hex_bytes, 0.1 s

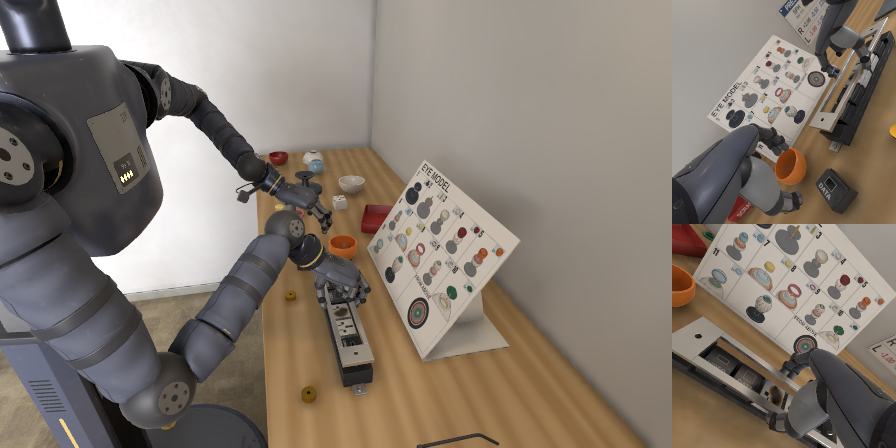R 5 539 628, 0 100 -1, 98 0 19, 53, tips 15 13 124, 23 81 125, 6 81 125, -10 43 56, -22 42 51. L -66 500 872, 30 95 7, -91 26 32, 60, tips 15 -9 124, 24 -84 125, 6 -84 125, -10 -40 66, -21 -39 59. Base. Camera 610, 0 49 87, 100 1 0

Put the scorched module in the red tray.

7DA7EB7B98008008009AC8008008008008008008008008008008008008008008008008008008008008005FC800800800800800800800800800800800800800800800800800800
